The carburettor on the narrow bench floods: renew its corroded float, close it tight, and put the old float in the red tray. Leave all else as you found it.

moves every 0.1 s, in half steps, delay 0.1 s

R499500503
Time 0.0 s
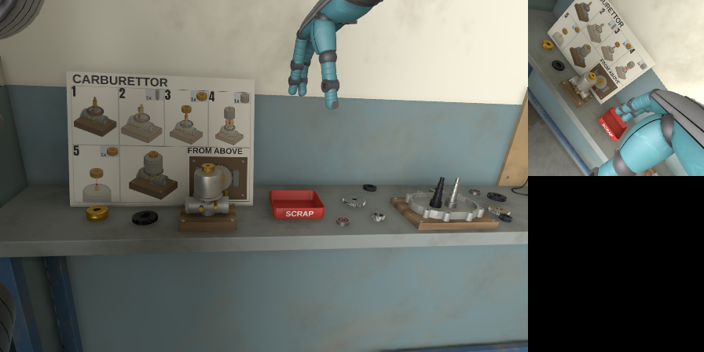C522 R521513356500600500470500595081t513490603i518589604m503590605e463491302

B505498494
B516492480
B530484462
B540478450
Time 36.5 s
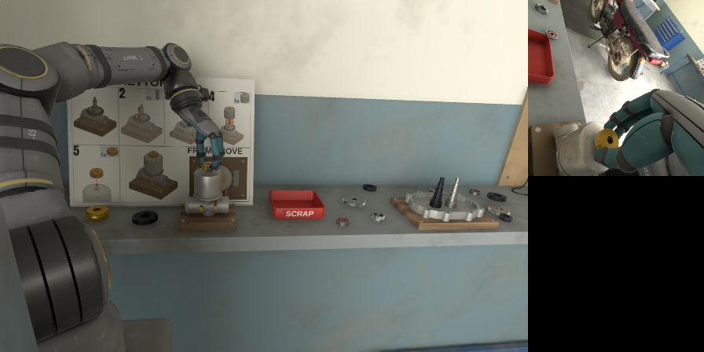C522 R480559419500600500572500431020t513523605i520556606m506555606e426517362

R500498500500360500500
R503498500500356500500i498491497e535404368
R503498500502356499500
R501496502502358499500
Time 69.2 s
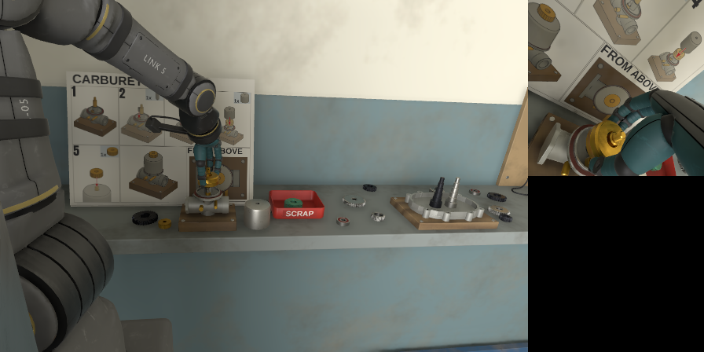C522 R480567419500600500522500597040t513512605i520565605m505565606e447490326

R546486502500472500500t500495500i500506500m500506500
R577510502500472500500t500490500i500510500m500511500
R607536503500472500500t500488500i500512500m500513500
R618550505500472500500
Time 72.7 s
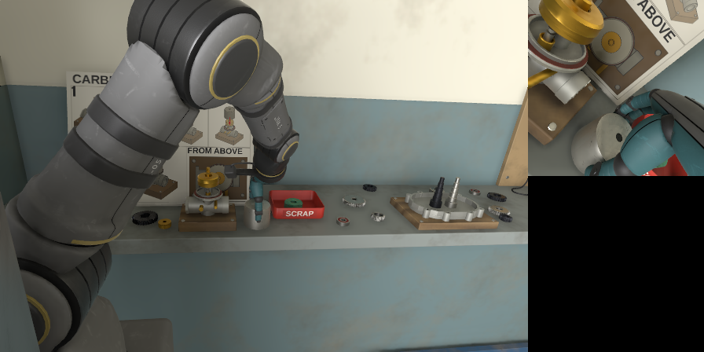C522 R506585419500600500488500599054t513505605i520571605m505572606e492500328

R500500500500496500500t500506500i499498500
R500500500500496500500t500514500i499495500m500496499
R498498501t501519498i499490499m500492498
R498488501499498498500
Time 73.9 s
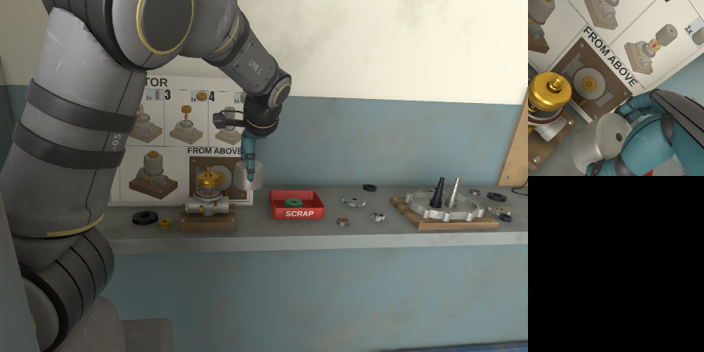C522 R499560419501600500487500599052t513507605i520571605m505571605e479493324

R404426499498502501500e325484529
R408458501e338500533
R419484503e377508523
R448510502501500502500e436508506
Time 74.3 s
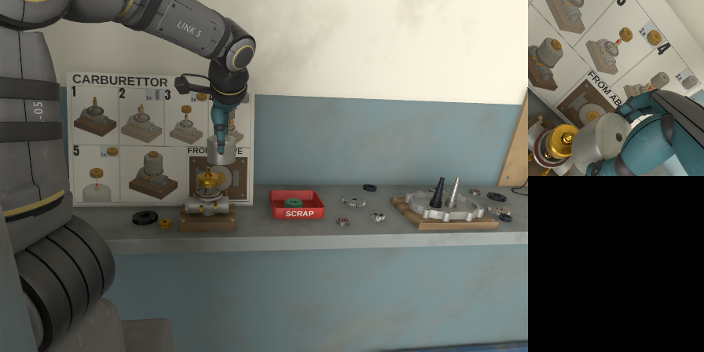C522 R484548419501600499488501599052t513507605i520571605m505571605e453489327

R474532501
R493532500
R498522501
hold
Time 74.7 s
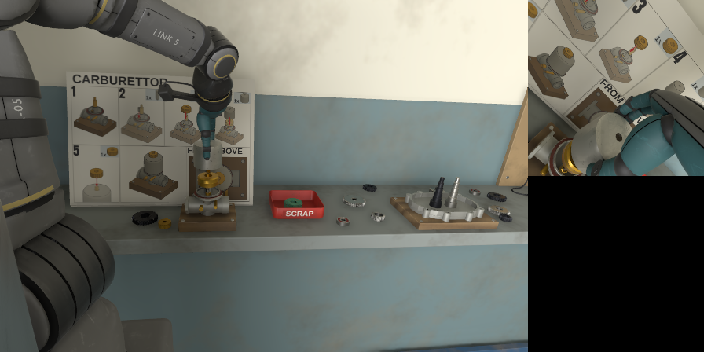C522 R479552419500600500488500599052t513507605i520571605m505571605e446490328

hold
Rt502520498
hold
hold
hold
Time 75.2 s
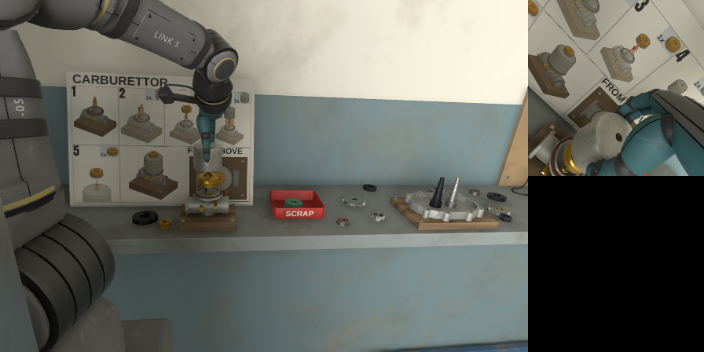C522 R479553419500600500488500599052t513507605i520571605m505571605e446490328

R503500500
hold
hold
hold
R500514500
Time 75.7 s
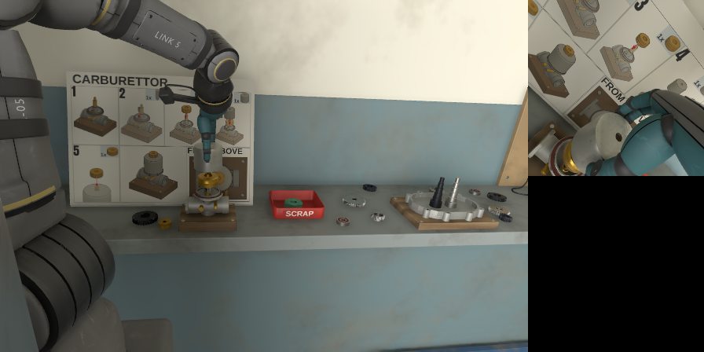C522 R480553419500600500488500599052t513507605i520571605m505571605e446490328

R500530500
R500546500
R503552500e532496500
R503548500e533498501
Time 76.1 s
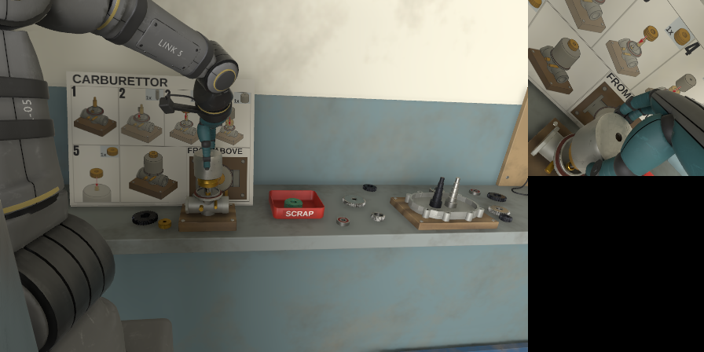C522 R479558419500600500488500599052t513507605i520571605m505571605e449490327

R503540500e526498502
R500530503e517500503
R498524501e506500505
R500520500
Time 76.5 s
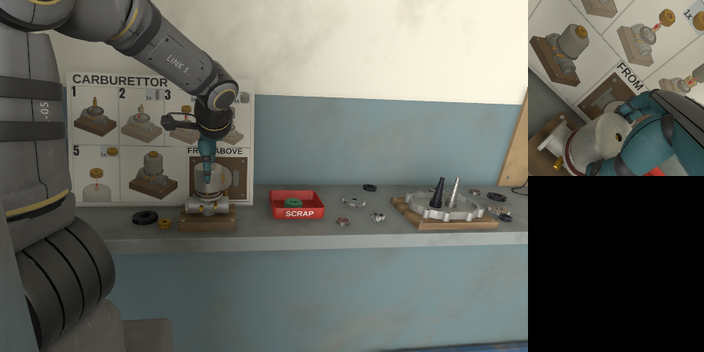C522 R480564419500600500488500599052t513507605i520571605m505571605e453489328

R500516500
R501510502
R501506502
hold
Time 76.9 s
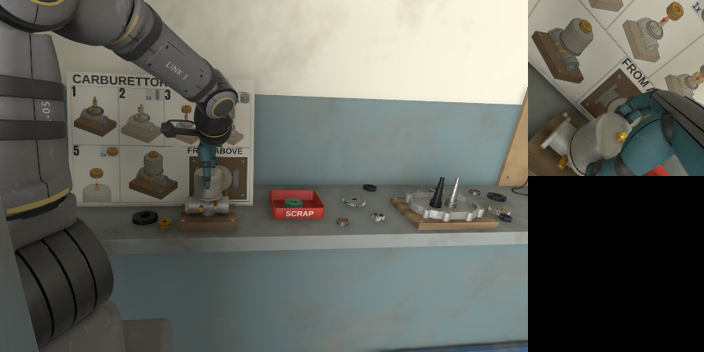C522 R480567419500600500488500599052t513507605i520571605m505571605e453490329

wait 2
R501500502t500510500i499495500m500496500
R501498502t499500500i500500501m500499500
R501492502t500499500i500501500m500501500
R500482500500502500500t500499500i500501500m500502500e500498490
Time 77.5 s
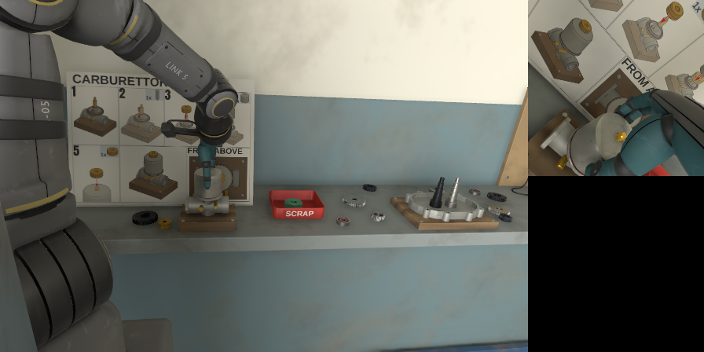C522 R480567419500600500488500599053t513506605i520571605m505571605e453490329

R500464500500504500500t500499500i500502500m500502500
R493452497500506500500t500498500i500503500m500503500
R468456489500506500500t500494500i500507500m500507500
R440472476500508500500t500495500m500506500
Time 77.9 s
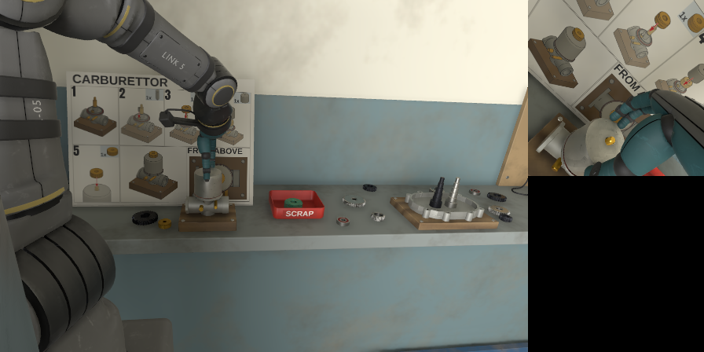C522 R480563419500600500490500600058t513504605i520574606m505574605e451490328

R410504465500508500500
R399538461500508500500e395530458
R409576464500508500500e434522465
R431602470e477508482
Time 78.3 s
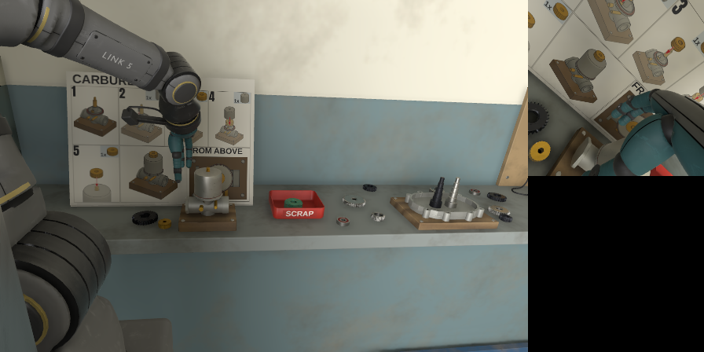C522 R465563413500600500495500600069t513499605i520580606m505580605e433493323

R457604481e522490500
R478592489e549482514
R490558497
R497530500
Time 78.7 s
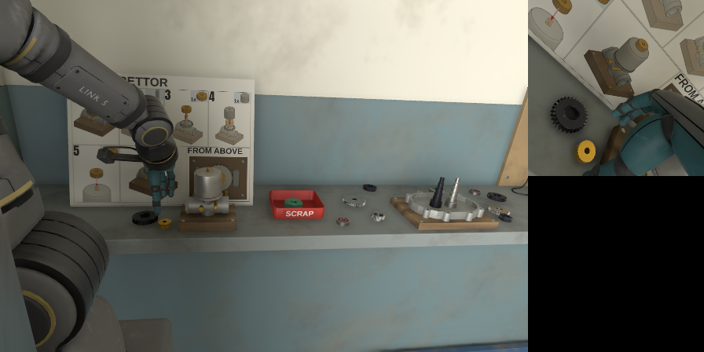C522 R458578410500600500497500600069t513498605i520580606m505580605e433493322

hold
hold
hold
R504520502t499502500i500498500m500497500
R506540501t499508500i500493500m500492500
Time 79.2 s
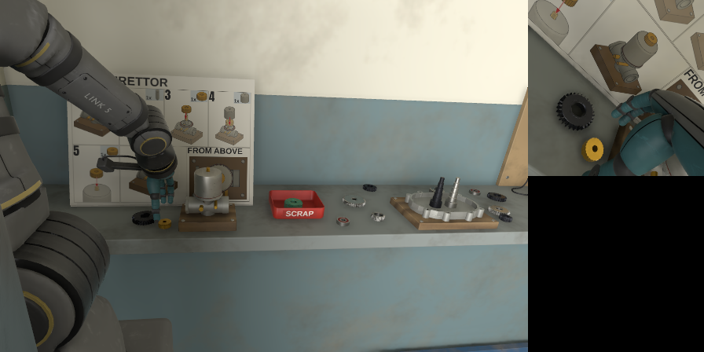C522 R457582410500600500497500600069t513498605i520580606m505580605e436492323

R506550501t500511500i500489500m500488500
R503544500t500511500i500489500m500488500e579492523
R501526502t500510500i500491500m500495500e548498516
Rt500503500i500496500m500496500
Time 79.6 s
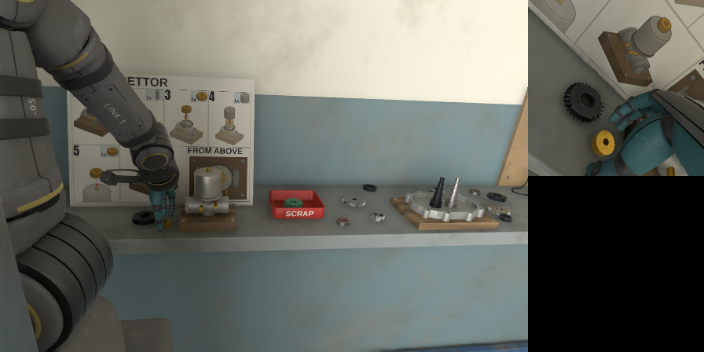C522 R458589410500600499497501600048t513508605i520569606m505568605e449490327

Rt500503500i500497500
Rt500500499
Rt500507499i499495499m500496499
Rt500500499i500499500m500499500
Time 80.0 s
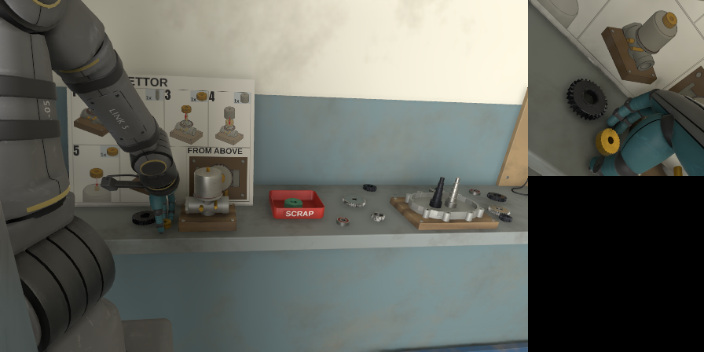C522 R458590410500600500497500600039t513513605i520565606m505565605e451490328

Rt500503500i500496500m500496500
Rt500507500i500491500m500492500
R501500502500498500500t500511501i500488500m500488500
Rt500510500i500494500m500489500
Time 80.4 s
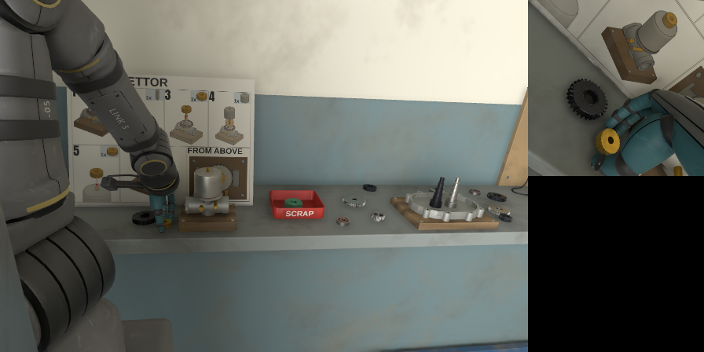C522 R458590410500600500497500600029t513517604i520559605m505560605e451490328

R501500502500496500500t500501500i500499500m500499500
Rt501507498i499497499m500499498
R500498500500494500500t501513496i499494498m500496497
R498492501501488502500t501516495i499492497m500493497
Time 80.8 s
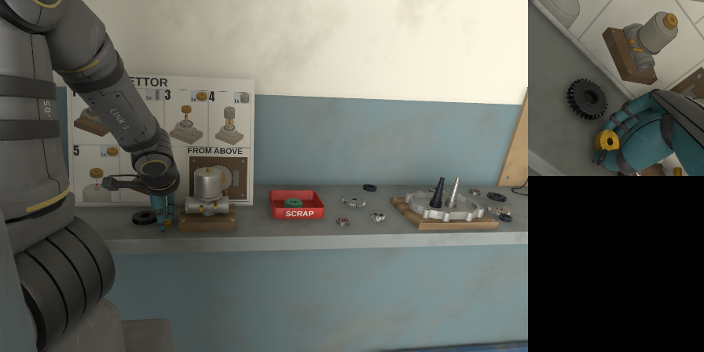C522 R458590410501600500495500600022t513521605i520554606m505555606e451490328

R498480501501474502500
R501464502500450500500t501516495i499490497m499491497
R504450502500426500500
R508432504500406500500t502516496
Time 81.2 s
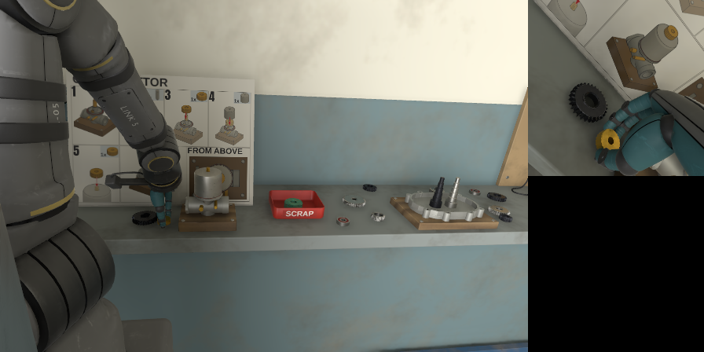C522 R458587410500600500482500598019t512522604i521554605m506555605e456489326

R512420504500394500500
R518414505499390498500
R526414506499388498500
R533416509499388498500
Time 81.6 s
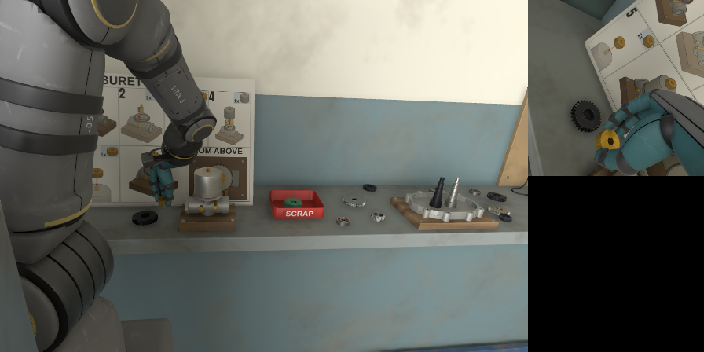C522 R459575411500600501432499573019t512522604i521553605m505554605e470491325

R542420515497388500500
R550424519497388500500
R558432523497386500500
R564444526500386500500
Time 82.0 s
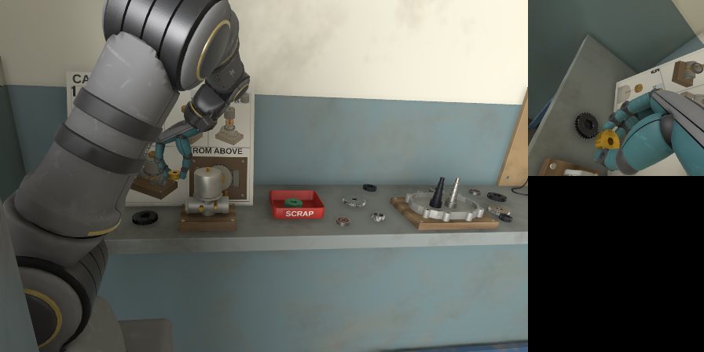C522 R464561413500600500402500518019t513522604i521553605m505554605e487499335

R566460527500392500500
R560480526498406501500
R548498523498428501500
R530514515498456501500
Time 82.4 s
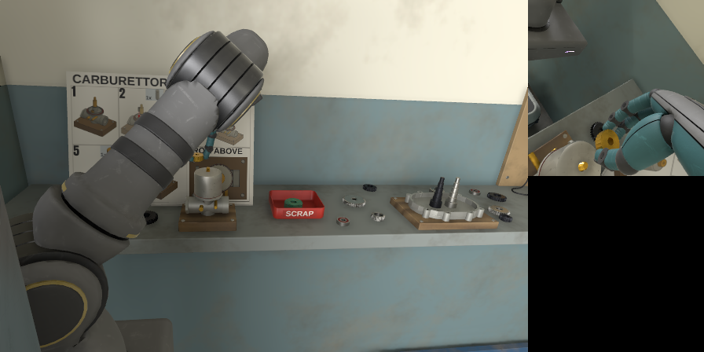C522 R475554417500600500410500457019t513522605i521553605m505554605e492513353

R516520509
hold
R501506502502498499500t503517495
hold
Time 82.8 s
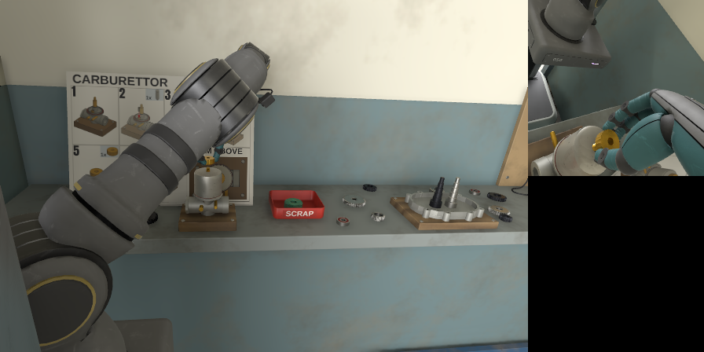C522 R479557419500600499419499441019t513522605i521553605m505554605e491518360

hold
hold
hold
hold
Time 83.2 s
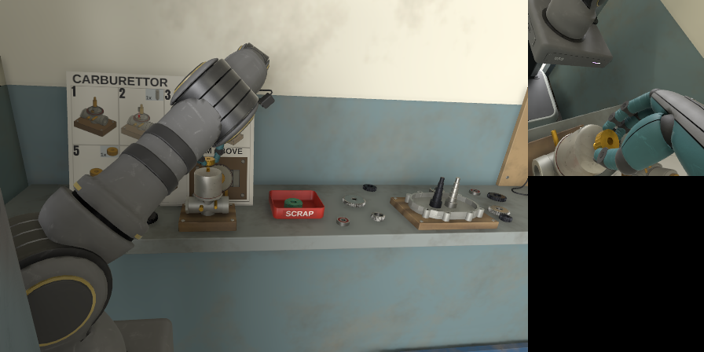C522 R479557419500600500420500440019t513522605i521553605m505554605e491518360

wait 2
R499504498
R499508498
R499512498
R499514498500504500500
R500510500500522500500
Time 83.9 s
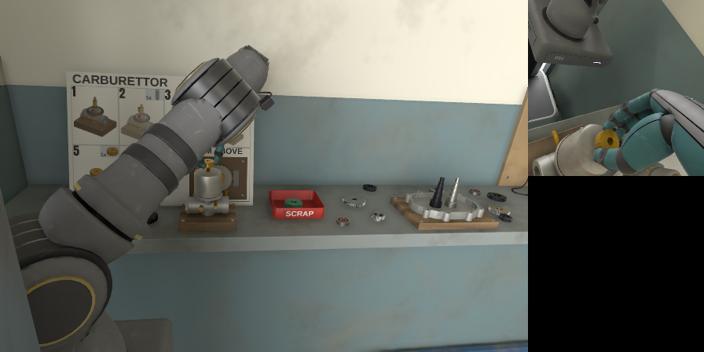C522 R479558418500600500420500440019t514522605i521553605m505554605e491518359

R500506500500546500500
R500500500500582500500
R498500501500612500500
R498500501500632500500
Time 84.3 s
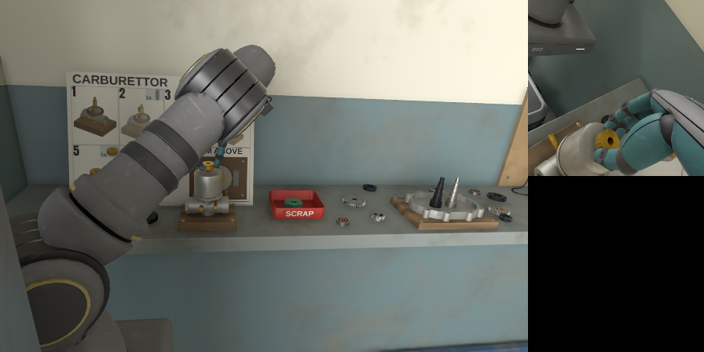C522 R479559418501600500406501466019t513522605i521553605m505554605e494515355

R498500501501642502500
R498500501501644502500
R498500501501644502500
R497500502500644500500
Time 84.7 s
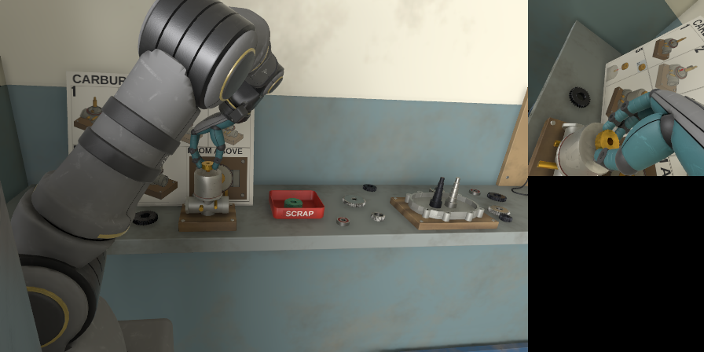C522 R479559419500600500406500534019t513522605i521553605m505554605e490502337

R497500502500644500500
R500502503500644500500
R500502503500644500500e298482487
R500500503500644500500
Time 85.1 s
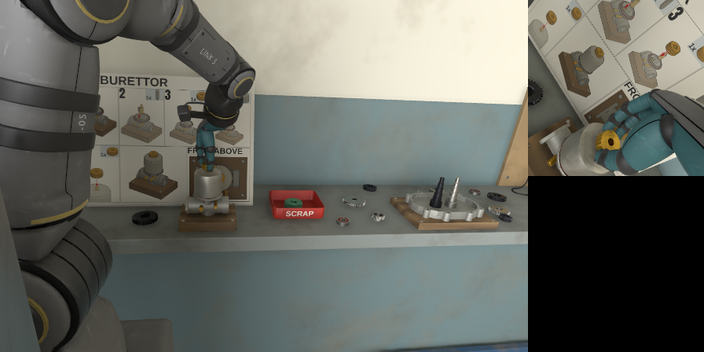C522 R479559419500600500471500596019t512522604i521552605m505554605e466490326

R500500503500642500500e280546531
R500500503502642499500
R500502503500642497500
R498502501499644498500
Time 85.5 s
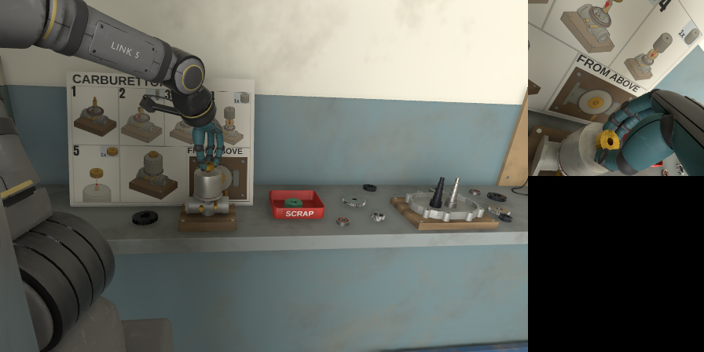C522 R479559419499600500540500591019t512522604i521553605m505554605e431494329

R498502501499644498500i497491497m501493497
R500502500499644498500
R500502500499644498500e484622614
R500502500497644500500e526584611
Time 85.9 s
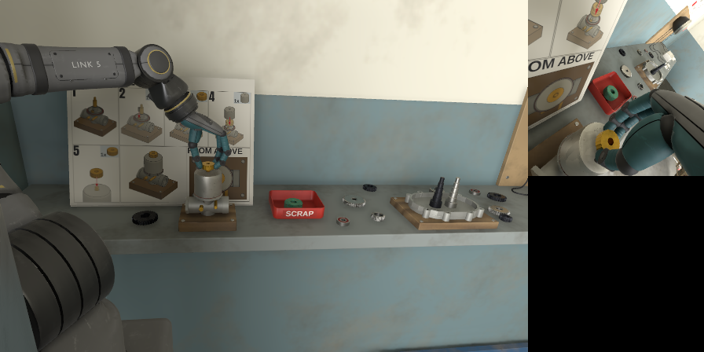C522 R480559419500600501597500524019t512522604i520553605m506555605e409518345

R497502500497644500500e562542603
R497502500497644500500e590506591
R497500500499636498500e604490579
R497500500499598498500
